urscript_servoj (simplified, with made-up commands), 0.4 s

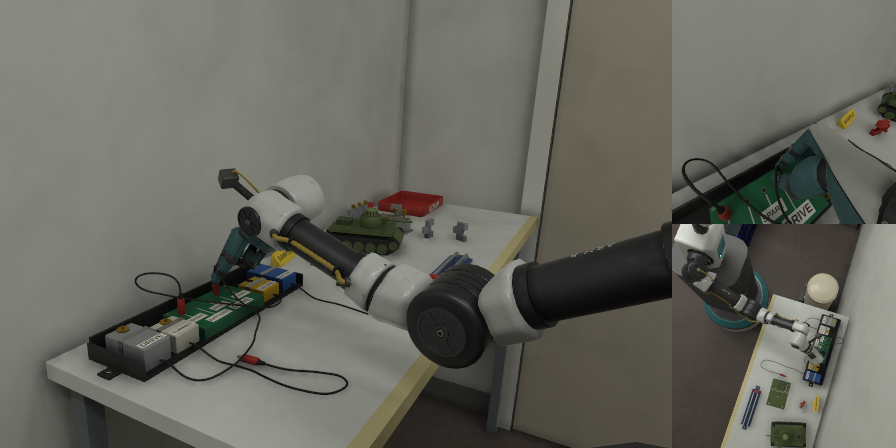R joints 60 10 56 -1 -60 57, 773 -337 65, 43 35 -83, 64 -77 1, 0, tips 16 37 125, 17 54 126, 7 45 63, -10 43 56, -22 42 51. Torso joints 220. Base. Camera 190 318 406, 46 -85 -27, -88 -48 3
servoj([1.0553, 0.1706, 0.9845, -0.0167, -1.0510, 0.9892])
rq_move(255)
set_thumb([0.016, 0.037, 0.125])
set_index([0.017, 0.054, 0.126])
set_middle([0.007, 0.045, 0.063])
set_ring([-0.010, 0.043, 0.056])
set_little([-0.022, 0.042, 0.051])
set_torso([0.220])
set_base([0.000, 0.000, 0.0000])

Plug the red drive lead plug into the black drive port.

servoj([1.0500, 0.1708, 0.9571, -0.0153, -1.0304, 0.9884])
set_thumb([0.016, 0.051, 0.120])
set_index([0.019, 0.040, 0.121])
set_middle([0.007, 0.044, 0.063])
set_ring([-0.010, 0.042, 0.056])
